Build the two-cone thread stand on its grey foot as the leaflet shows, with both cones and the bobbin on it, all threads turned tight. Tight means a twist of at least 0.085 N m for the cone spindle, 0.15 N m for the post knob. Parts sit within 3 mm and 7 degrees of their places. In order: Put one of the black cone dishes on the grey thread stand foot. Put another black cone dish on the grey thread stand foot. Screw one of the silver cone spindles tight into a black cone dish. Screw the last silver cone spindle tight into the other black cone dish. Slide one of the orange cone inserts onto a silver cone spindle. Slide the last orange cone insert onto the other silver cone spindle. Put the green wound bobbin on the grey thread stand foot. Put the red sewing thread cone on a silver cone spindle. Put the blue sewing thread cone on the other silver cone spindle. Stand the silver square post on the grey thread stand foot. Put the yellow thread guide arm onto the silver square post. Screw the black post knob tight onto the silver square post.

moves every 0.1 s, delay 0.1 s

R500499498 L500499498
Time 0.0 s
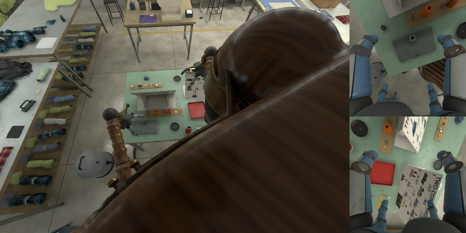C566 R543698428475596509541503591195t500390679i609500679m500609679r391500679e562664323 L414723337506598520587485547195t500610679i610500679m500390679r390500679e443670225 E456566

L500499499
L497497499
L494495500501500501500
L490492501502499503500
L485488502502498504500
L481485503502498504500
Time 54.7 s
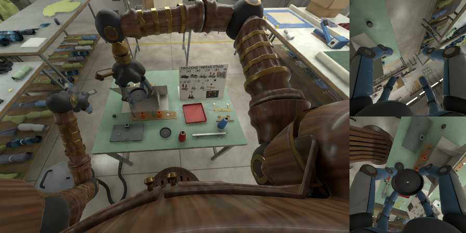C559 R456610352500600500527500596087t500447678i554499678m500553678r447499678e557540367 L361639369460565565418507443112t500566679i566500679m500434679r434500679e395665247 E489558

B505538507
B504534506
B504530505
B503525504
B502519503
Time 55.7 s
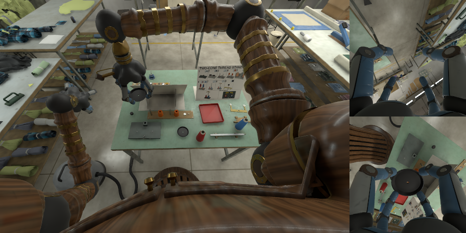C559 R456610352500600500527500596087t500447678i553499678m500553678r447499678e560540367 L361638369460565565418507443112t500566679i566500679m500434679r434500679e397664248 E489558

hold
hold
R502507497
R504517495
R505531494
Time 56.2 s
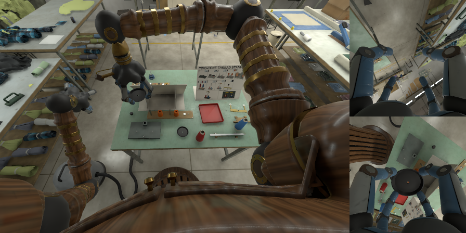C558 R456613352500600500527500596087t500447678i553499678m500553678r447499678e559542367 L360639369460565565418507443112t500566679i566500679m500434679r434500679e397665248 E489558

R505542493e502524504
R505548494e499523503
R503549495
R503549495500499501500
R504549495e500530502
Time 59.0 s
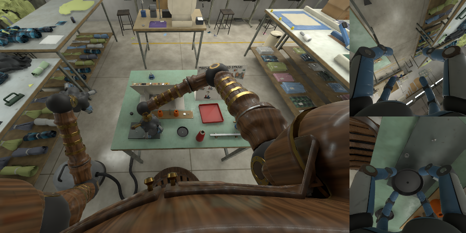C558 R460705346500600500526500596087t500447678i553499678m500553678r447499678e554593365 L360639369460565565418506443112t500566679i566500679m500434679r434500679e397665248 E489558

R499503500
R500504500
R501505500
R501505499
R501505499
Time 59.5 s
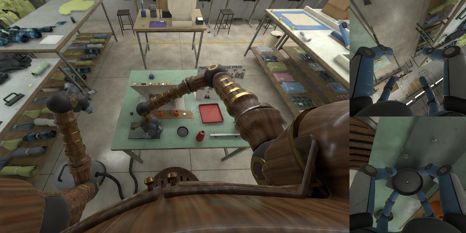C558 R459707346501600500526500596087t500446678i553499678m500553678r447499678e552595364 L360639369460565565418506443112t500566679i566500679m500434679r434500679e397665248 E489558

R501505499
R501504499501500500500
R501504500
R501503500
R501499499i488501498m500487497r513500497
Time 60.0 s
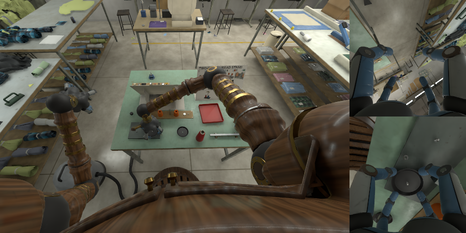C558 R459710346500600500526499596087t500446678i553499678m500553678r447499678e552596364 L360638369460565565418506443112t500566679i566500679m500434679r434500679e397665248 E489558

hold
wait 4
Rt500506499i492500498m500491498r508500498
R501500500t500501500i498500500m500498500r502500500
Rt500499500i501500500m500501500r499500500
Rt500499500i502500500m500502500r499500500
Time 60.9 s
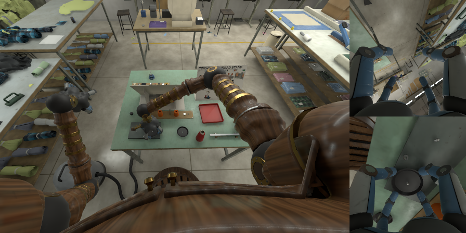C558 R459710346501600500526499596090t500445679i554499678m500555679r445499678e552596364 L360638369460565565418506443112t500566679i566500679m500434679r434500679e397665248 E489558

Rt500498500i502500500m500502500r498500500
R501499500t500498500i503500500m500502500r498500500
R502493500t500494500i507500500m500506500r495500500
R504487499t500497500i504501500m500503500r497500500
R516482499500499500500t500493500i508501500m500508500r493501500
R530481499500498500500t500494500m500507500r493501500e527485505
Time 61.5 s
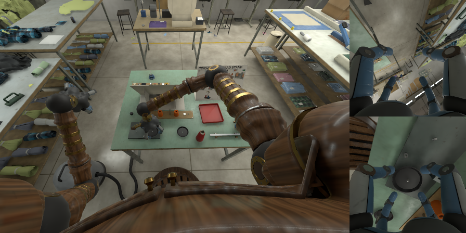C559 R462705346501600501526499597100t500440679i560500678m500560679r440499678e556594365 L360639369460565565418507443112t500566679i566500679m500434679r434500679e397665248 E489558

R541482499499498500500e537484504
R547485499499498500500e542484502
R550488500e545483500
R550490500499498499500e546485497
R550491500e546486494
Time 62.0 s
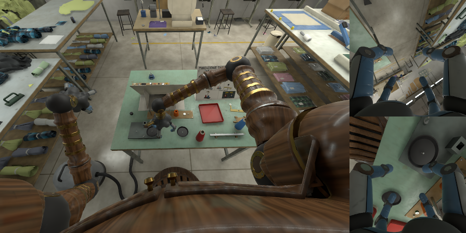C559 R484697346500600500523500597111t500435679i565500678m500566679r435500678e575585366 L360638369460564565418506443112t500566679i566500679m500434679r434500679e397664248 E489558

R550492499500498499500e546484492
R548493500500498500500e544483490
R545495500e539484489
R538497499499499499500
R530499499
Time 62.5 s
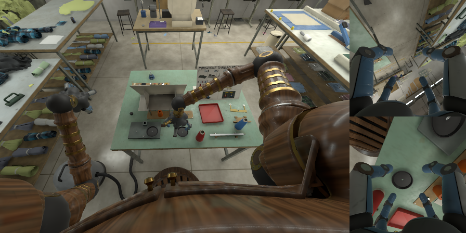C558 R512694346500600500519500598111t500435679i565500678m500566679r435500678e603576359 L360638369460564565418506443112t500566679i566500679m500434679r434500679e396665248 E489558

R522502500500499499500
R515504499
R508505499
R503504499500500500500
R500503499
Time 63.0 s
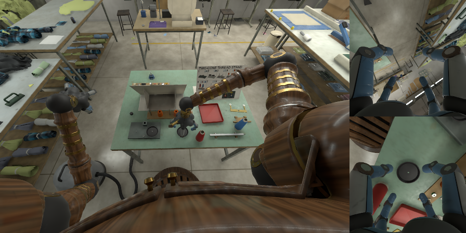C558 R519696346500600500518500598111t500435679i565500678m500566679r435500678e610576357 L360638369460565565418506443112t500566679i566500679m500434679r434500679e396665248 E489558

R500501499
hold
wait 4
R499500499
hold
hold
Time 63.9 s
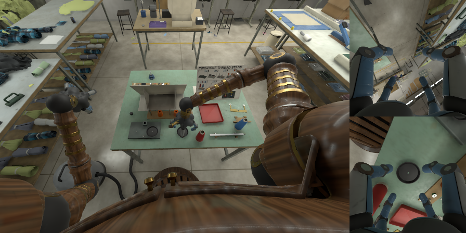C558 R519696346500600500518500598111t500435679i565500678m500566679r435500678e609576357 L360638369460565565418506443112t500566679i566500679m500434679r434500679e396665248 E489558

hold
R500506500i500500501m500499500r501500500
R500514500t500504500i495500500m500494500r506500500e496508501
R500522500t500502500i498500500m500498500r502500500e494513501
R500526501t500502500i497500500m500497500r503500500e497518499
R500523500t500507499i491500499m500491499r509500499e497516499
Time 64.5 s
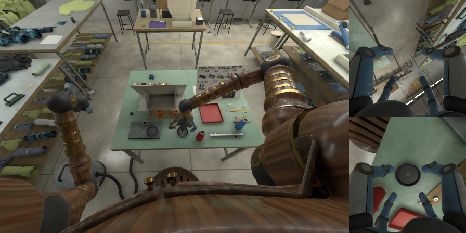C558 R518704347501600499518500598106t500437679i562500678m500562679r438500678e607583357 L360639369460565565418506443112t500566679i566500679m500434679r434500679e396665248 E489558

R501517499t500502500i497500500m500497500r503500500e497512499
R500512499i501500500m500501500r499500500e499509499
R500507499t500497501e499507499
Rr497500501e500502500
R501500499
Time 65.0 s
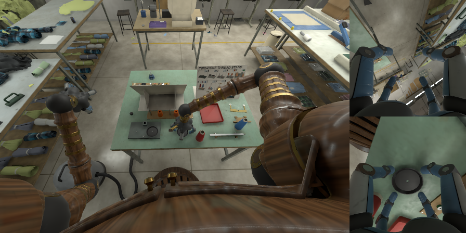C558 R518712347501600500518500598101t500439679i560500678m500560678r440500678e606587356 L360639369460565565418506443112t500566679i566500679m500434679r434500679e396665248 E489558

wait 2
R500500499
R500501499
R500503499
R500503500
R500503500
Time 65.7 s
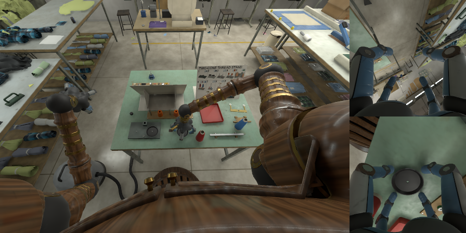C558 R519713347501600500518500598104t500438679i561500678m500561678r438500679e606587356 L360638369460565565418506443112t500566679i566500679m500434679r434500679e396665248 E489558

R500503499
R501499499
Ri501500501
hold
hold
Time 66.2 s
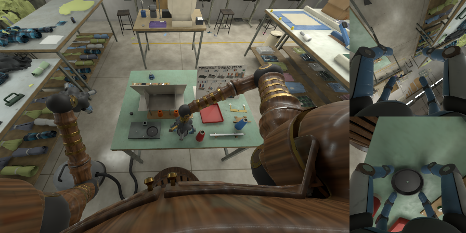C558 R519713347501600500518500598104t500438679i562500679m500562678r438500679e606588356 L360638369460565565418506443112t500566679i566500679m500434679r434500679e396665248 E489558

R500500499
hold
Rt500504500i497500500m500497501r504500500
Rt500509500i491500500m500492501r509500500
Rt500512500i488500500m500488500r512500500
Rt500504499i494500499m500494499r506500499
Rt500507498i490500497m500489497r511500497
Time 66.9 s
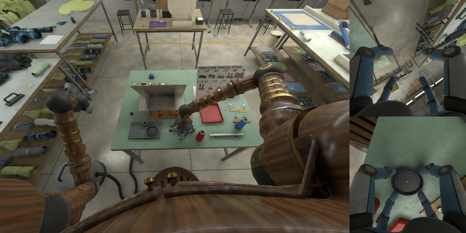C558 R519713347500600500518500598088t500447679i554500679m500555679r446500679e606588356 L360638369460565565418506443112t500566679i566500679m500434679r434500679e396665248 E489558

Rt500510497i485500496m500485496r516500496
Ri485500496r515500496
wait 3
R500494499
R498487499
R490478499
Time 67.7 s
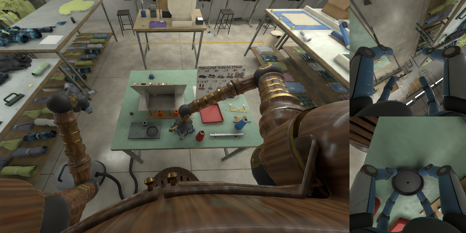C559 R518712347500600500518500598086t500448678i553500678m500553678r447500679e607587356 L360638369460565565418506443112t500566679i566500679m500434679r434500679e396665248 E489558

R480470499500501500500e488486509
R470467499e478485513
R462469499500501500500e470490514
R457475498e463495514
R454480499500501500500e460499513
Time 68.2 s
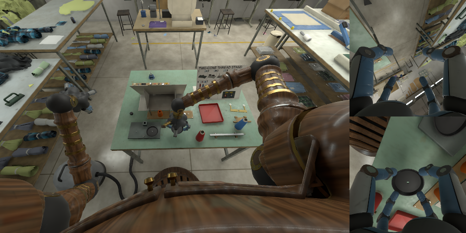C558 R505697347500600500519500598086t500448678i553500678m500553678r447500679e598581361 L360638369460565565418506443112t500566679i566500679m500434679r434500679e396664248 E489558

R452484499e457503511
R451488498500501500500e455505509
R451492498e454506507
R450494498500501501500e453504505
R450497499501502501500e453507502
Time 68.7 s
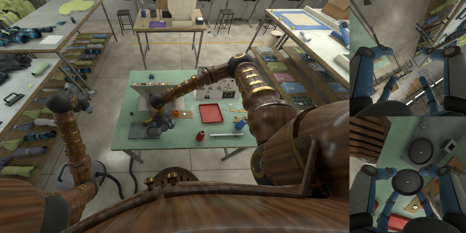C559 R476689346501600499521500598086t500448678i553500678m500553678r447500679e568582367 L360639369460565565418506443112t500566679i566500679m500434679r434500679e397665248 E489558

R451500499e453509499
R451504499500501501500e454509497
R452507499500501501500e454511494
R454510499e457512492
R457513499501501501500e459513490
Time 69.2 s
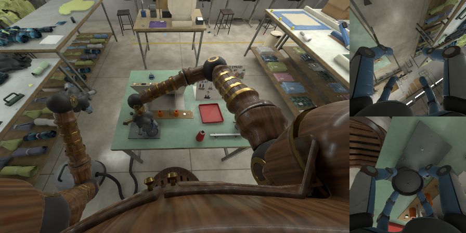C559 R450690346501600499524501597086t500448678i553500678m500553678r447500679e546586366 L360639369460565565418506443112t500566679i566500679m500434679r434500679e397665248 E489558

R463515499e464514489
R470516499501501501500i486499497r514499496e471513489
R479516499e479512490
R487516500e486511492
R494513501e493508495
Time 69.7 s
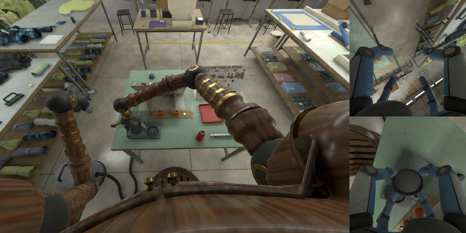C558 R430700346501600499526500597086t500448679i553500678m500553678r447500678e526594359 L361639369460565565418506443112t500566679i566500679m500434679r434500679e397665248 E489558

R498511499
R500507499
R501503499
hold
R501500500
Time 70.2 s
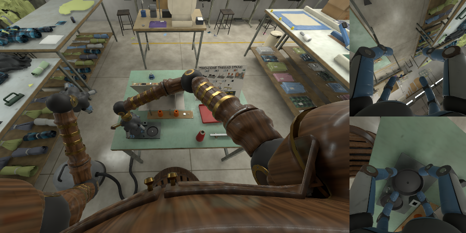C558 R428704346501600500525500597086t500448679i553500678m500553678r447500678e525596358 L361638369460565565418506443112t500566679i566500679m500434679r434500679e397664248 E489558

hold
hold
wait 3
R502498499
hold
hold
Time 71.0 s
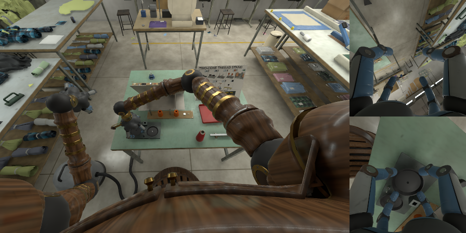C558 R428704346500600500525500597086t500448679i553500678m500553678r447500678e525596358 L361638369460565565418506443112t500566679i566500679m500434679r434500679e397664248 E489558

hold
R502500499
R502502499
R501504499
R501505499i485500496r514498496
R501505499
R501499499
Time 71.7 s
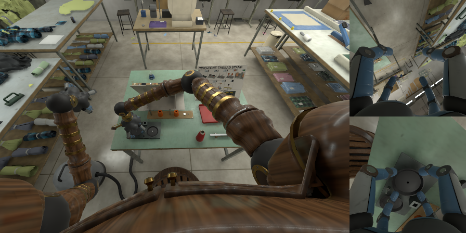C558 R428706346500600500525500597086t500448679i553500678m500553678r447499678e525597358 L361638369460565565418506443112t500566679i566500679m500434679r434500679e397664248 E489558

hold
hold
hold
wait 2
R502499499
R502497499
